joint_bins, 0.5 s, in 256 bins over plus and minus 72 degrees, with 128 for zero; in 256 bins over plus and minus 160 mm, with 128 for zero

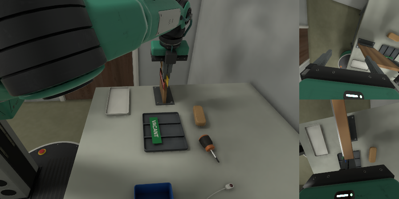R joints 115 24 -110 86 117 -75 150, 639 -72 160, 1 15 -99, 100 -8 0, 1. L joints 114 26 -99 74 110 -98 47, 676 153 249, 0 0 -100, 0 -100 0, 110. Torso joints 500. Camera 492 -591 473, 13 77 -62, 99 -16 1

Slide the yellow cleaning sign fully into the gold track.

129 133 127 131 127 128 126 27 128 128 128 128 128 128 128 255 128
